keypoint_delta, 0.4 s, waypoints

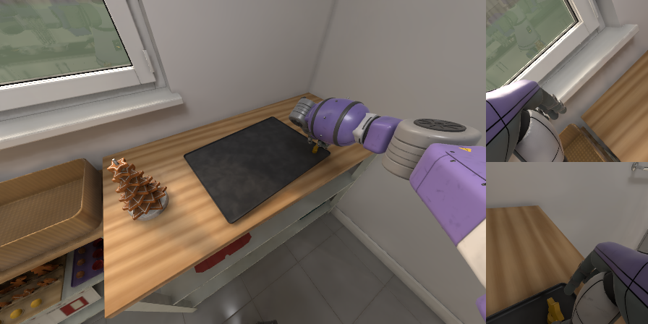R 312 439 523, 10 91 39, 97 0 -24, 23, tips 15 20 124, 15 73 125, 6 44 74, -10 40 66. L -491 162 239, 1 100 0, 29 0 -96, 96, tips 15 12 123, 21 -106 124, 4 -106 125, -13 -107 122. Base. Camera 507, 0 73 68, 100 0 0

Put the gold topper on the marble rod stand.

R509527506496500502505500500t500499500i500500500m500500501r500500500 L500500500 B500500499
